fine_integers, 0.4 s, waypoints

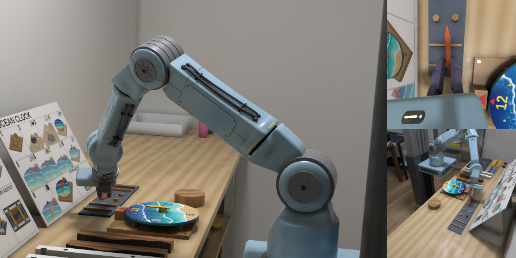R 582 -343 58, 12 -62 -78, -98 -20 1, 13. Base. Camera 118 1311 534, 14 -98 -17, -99 -15 5
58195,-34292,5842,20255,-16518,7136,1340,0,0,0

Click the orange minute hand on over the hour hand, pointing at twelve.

53753,-32963,7358,25080,-13420,6245,15,2,-22,0
